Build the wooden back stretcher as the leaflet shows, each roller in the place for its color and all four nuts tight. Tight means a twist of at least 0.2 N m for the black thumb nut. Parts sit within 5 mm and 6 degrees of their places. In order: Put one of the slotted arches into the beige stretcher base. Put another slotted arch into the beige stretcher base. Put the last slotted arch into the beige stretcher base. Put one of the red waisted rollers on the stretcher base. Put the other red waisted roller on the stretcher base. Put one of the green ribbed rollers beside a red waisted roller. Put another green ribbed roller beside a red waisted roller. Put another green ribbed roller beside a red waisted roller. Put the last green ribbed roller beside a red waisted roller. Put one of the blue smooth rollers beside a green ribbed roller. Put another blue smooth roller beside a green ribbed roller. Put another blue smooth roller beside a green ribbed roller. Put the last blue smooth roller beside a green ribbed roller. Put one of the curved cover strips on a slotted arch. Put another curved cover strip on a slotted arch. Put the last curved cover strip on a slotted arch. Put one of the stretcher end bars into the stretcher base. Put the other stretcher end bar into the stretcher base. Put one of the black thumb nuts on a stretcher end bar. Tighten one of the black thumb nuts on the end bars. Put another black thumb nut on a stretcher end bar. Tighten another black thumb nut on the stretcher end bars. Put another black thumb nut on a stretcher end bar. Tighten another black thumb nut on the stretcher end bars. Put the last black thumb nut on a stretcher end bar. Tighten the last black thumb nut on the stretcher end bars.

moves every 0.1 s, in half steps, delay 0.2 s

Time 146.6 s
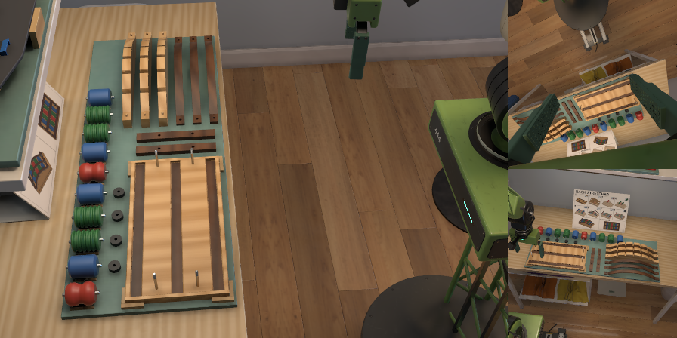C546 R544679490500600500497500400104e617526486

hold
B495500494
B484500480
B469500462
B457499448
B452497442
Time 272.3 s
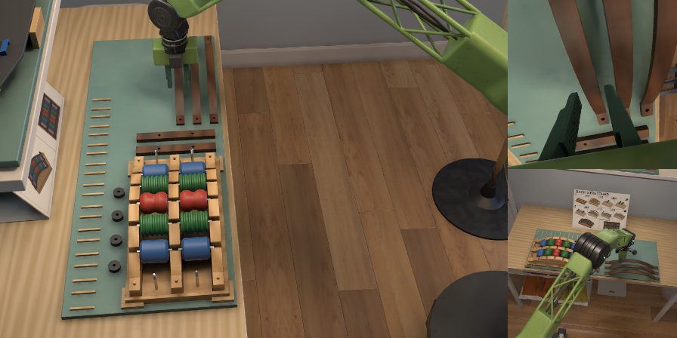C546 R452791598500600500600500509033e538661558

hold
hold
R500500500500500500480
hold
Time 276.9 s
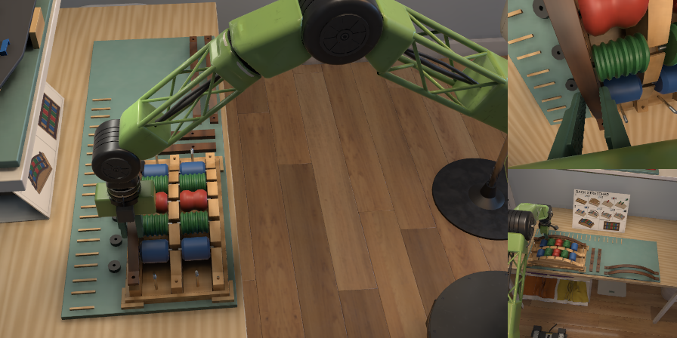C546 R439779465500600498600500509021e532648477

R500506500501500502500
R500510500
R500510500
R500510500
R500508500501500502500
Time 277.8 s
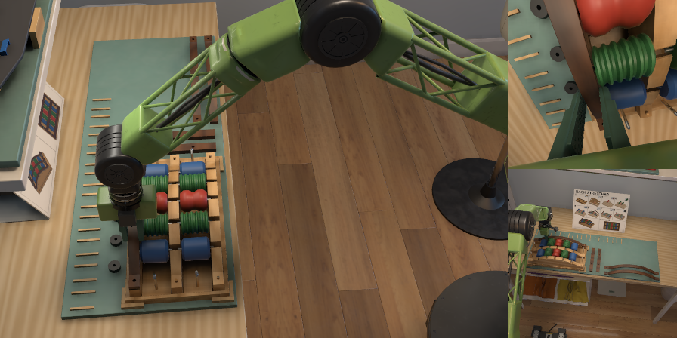C546 R439782465499600500600501509021e532649476

hold
R500502500500500500510
R500502500500500500507
hold
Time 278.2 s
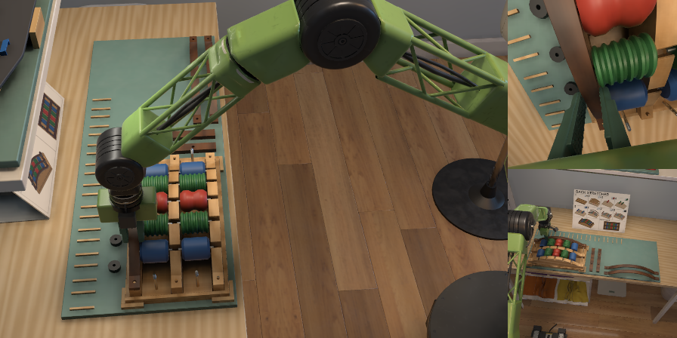C546 R439782465499600500600501509021e532649476

hold
hold
hold
R500482500
R501462504
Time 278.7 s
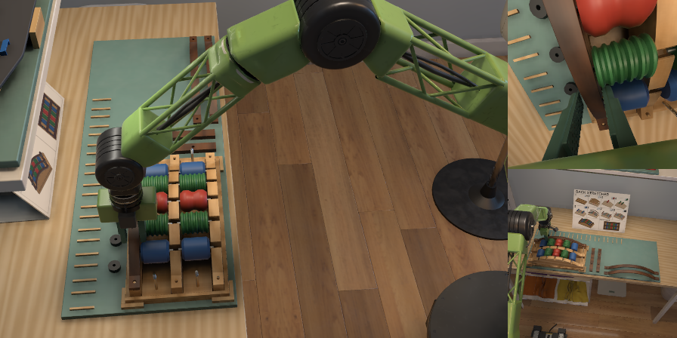C546 R439783465499600500600501509028e531650476

R505448531
R511452562
R514470587
R517488597
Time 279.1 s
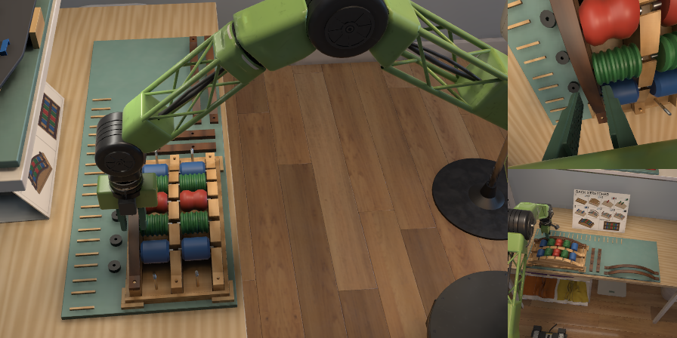C546 R440773472499600500600501509028e535643480

R518500601
R518500601
R517500604
R517500604502500499500
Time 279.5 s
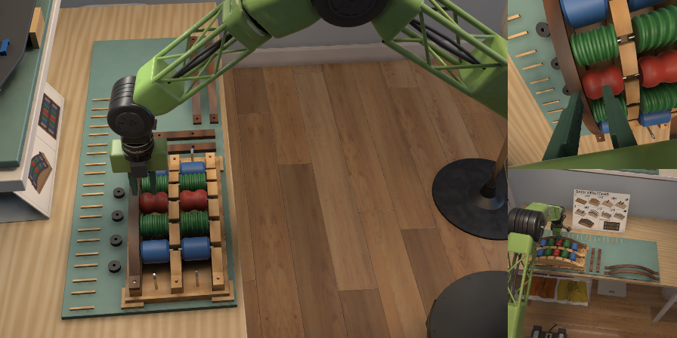C546 R444772491499600500600501509028e537640490

R518500601
R518500599
R518500601
R517500604
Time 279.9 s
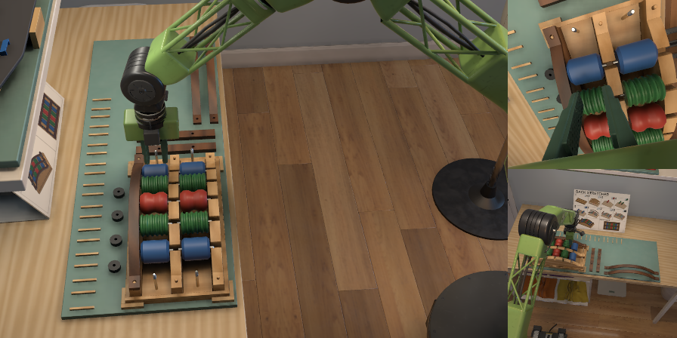C546 R448772516499600500600501509028e540637507

R519500603
R518500601
R518500601
R518500601
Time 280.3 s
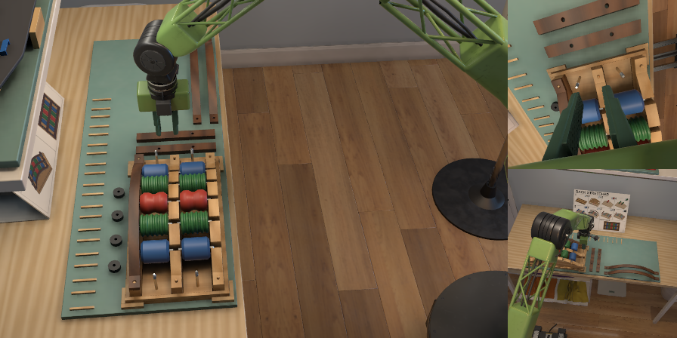C546 R452772536499600500600501509028e541637518

R518500601
R518500601
R518500601500500497500
R518500601
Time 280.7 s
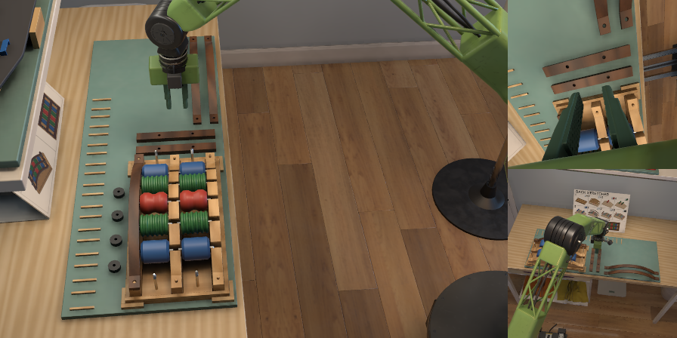C546 R456772559499600500600501509028e544637531

R518502601500500500500
R518504601
R516518595
R513534585
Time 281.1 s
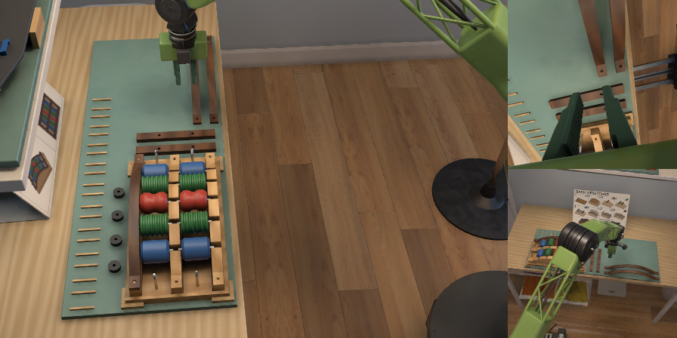C546 R460772582500600500600500509028e546640545

R511546559
R507546532
R501532512
hold
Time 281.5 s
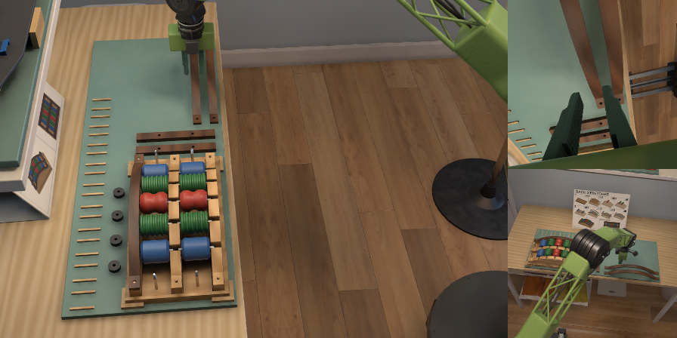C546 R463781598500600500600500509028e546648558

hold
hold
R500528500500500500505
R499550498
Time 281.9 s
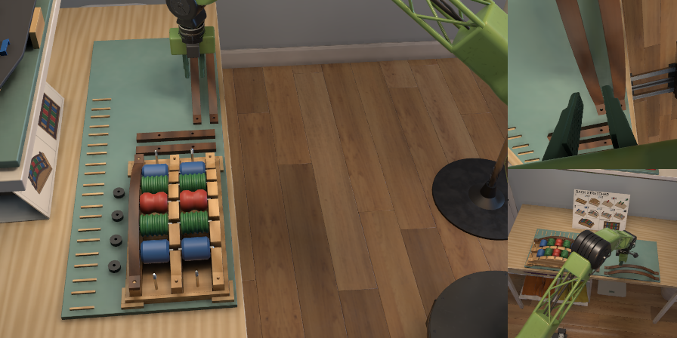C546 R463782599500600500600500509028e546649558

R499552498
R500534500
R500516500
R500508500
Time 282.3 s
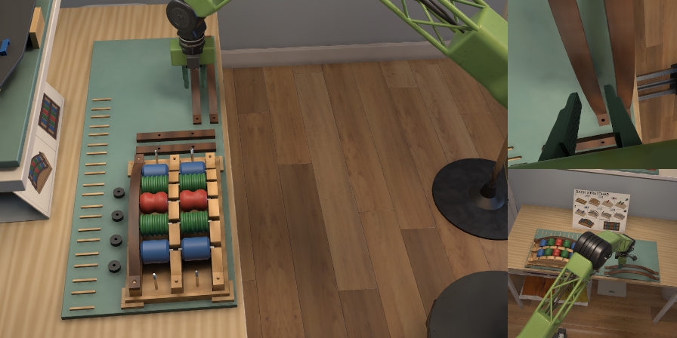C546 R463791598500600500600500509033e543654559

hold
hold
R500500500500500500480
hold
hold
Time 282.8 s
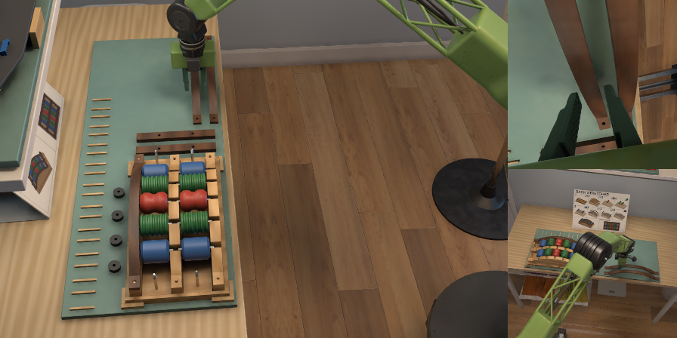C546 R463793599500600500600500509033e542655560

hold
hold
R500500500500500500491
hold
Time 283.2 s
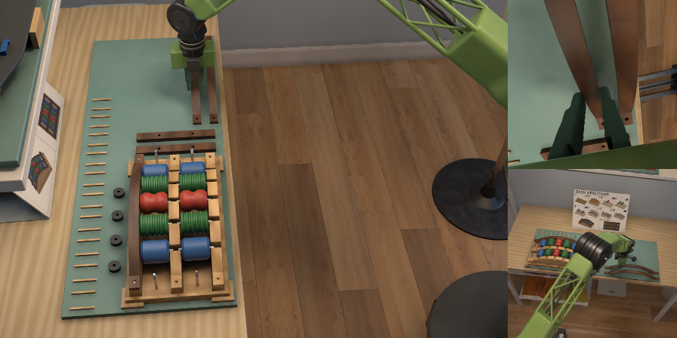C546 R463793599500600500600500509021e542655560

hold
R500476500
R500448497
R502420489
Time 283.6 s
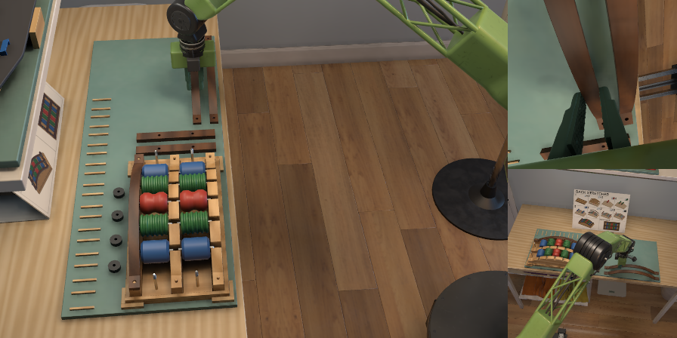C546 R463792598500600500600500509021e542655560

R499410476
R500412453
R499424431
R498442417
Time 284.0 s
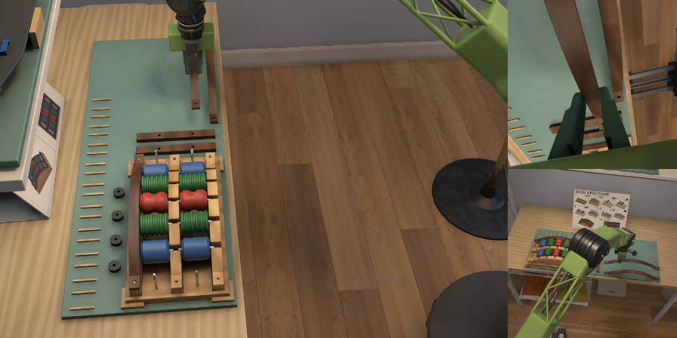C546 R463773593500600500600500509020e548642553

R497458408
R499472401499500498500
R498480397
R498488397
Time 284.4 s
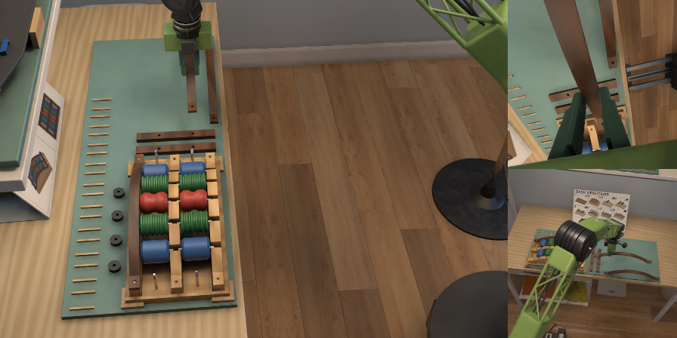C546 R462763575500600500600500509020e551634543

R498492397
R497496395
R497500395
R497500395
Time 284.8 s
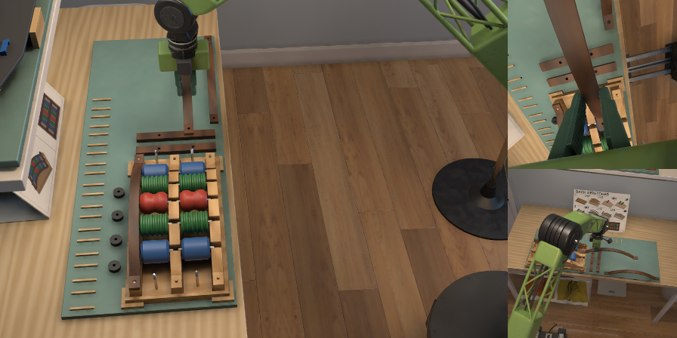C546 R462760552500600500600500509020e551628530

R500498396497500500500
R500500396
R498500397
R497500395
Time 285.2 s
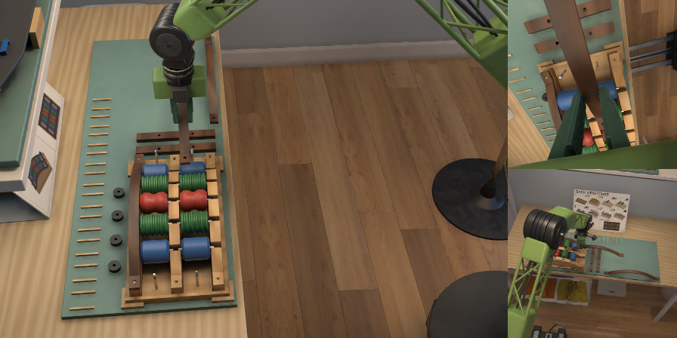C546 R461760526500600499600500509020e550625513

R497500395
R497500395
R498500397
R498500397
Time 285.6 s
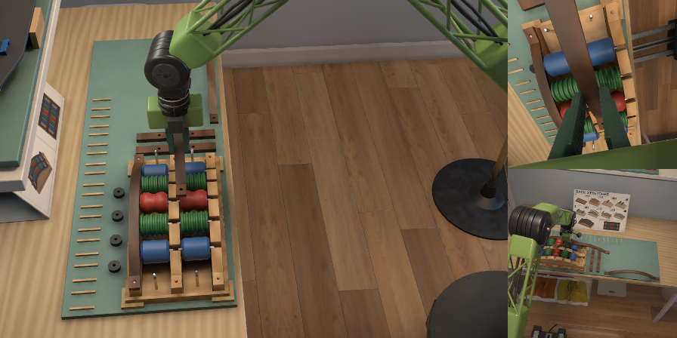C546 R461761502501600499600499509020e550624499

R498502397
R498510397
R499524401498500501500
R499548421
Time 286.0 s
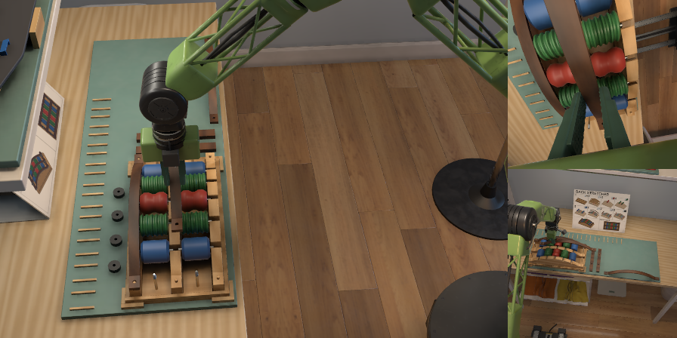C546 R461761482501600499600499509020e550624489

R500566446
R497564472
R501552492
R500530500
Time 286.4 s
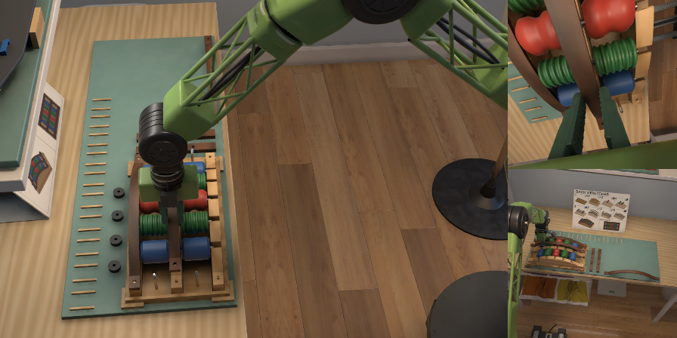C546 R460774466500600498600500509020e544632478

R500512500
hold
hold
hold
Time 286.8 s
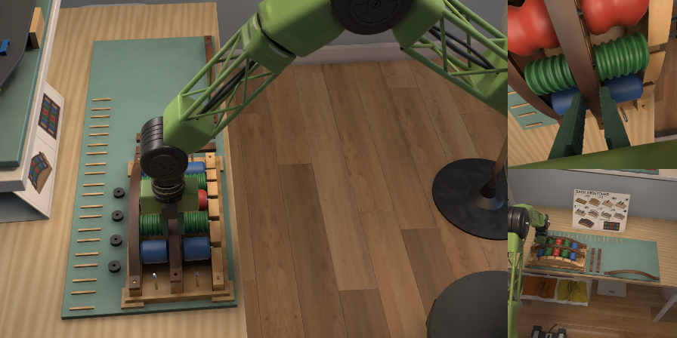C546 R460778466500600498600500509020e542634477

R500504500
R498508501
R498510501
R500510500
R502510499
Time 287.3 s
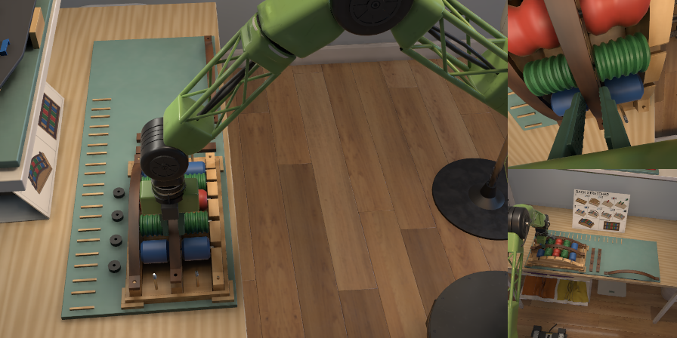C546 R460779466500600498600500509020e542634477

R503510500
R501508502501500502500
R500508500503500500500
hold
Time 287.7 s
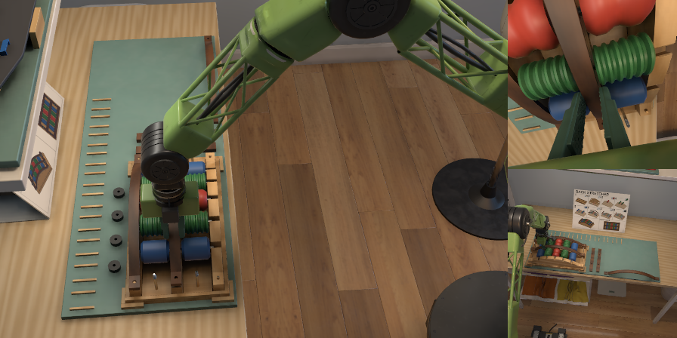C546 R460781466500600498600500509020e541636477

hold
hold
R500502500500500500510
R500502500500500500507
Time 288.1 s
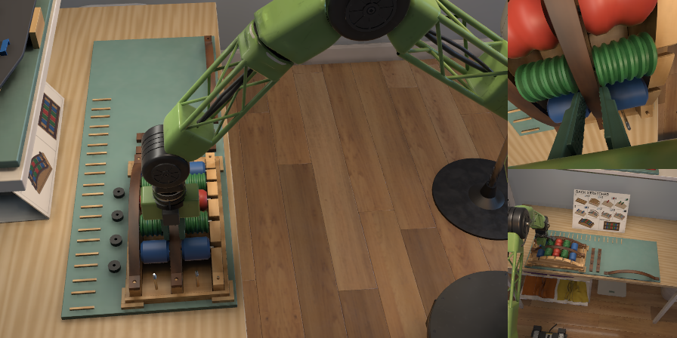C546 R460782466500600500600500509020e541636477

hold
hold
hold
hold
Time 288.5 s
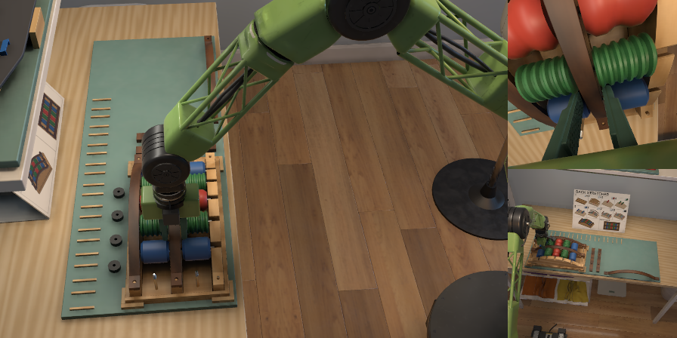C546 R460782466500600500600500509028e541636477

R500480500
R501460504
R504448532
R506454562
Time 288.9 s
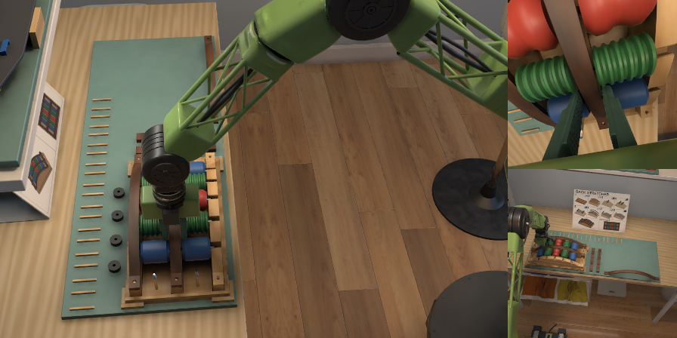C546 R460780466500600500600500509028e543634477

R507470584
R508488596
R510500602
R510502602
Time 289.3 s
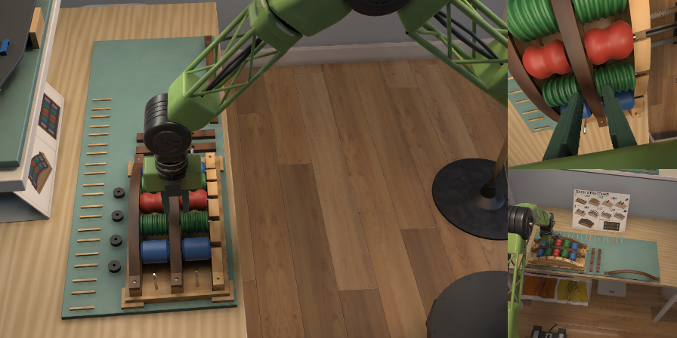C546 R462771478500600500600500509028e546629485

R510500602
R509500603
R510498602
R509498600
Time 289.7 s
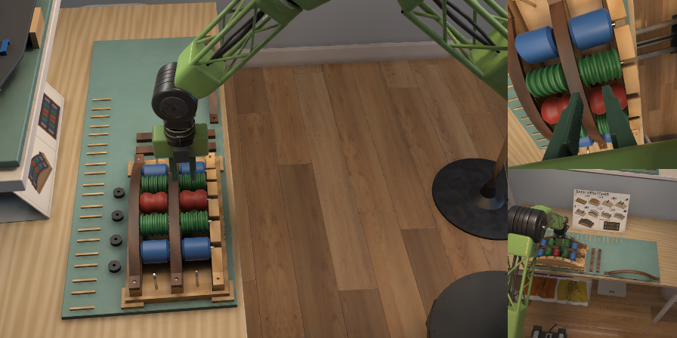C546 R464772504500600499600500509028e547627502

R510500602
R510500602
R509500600
R509500600
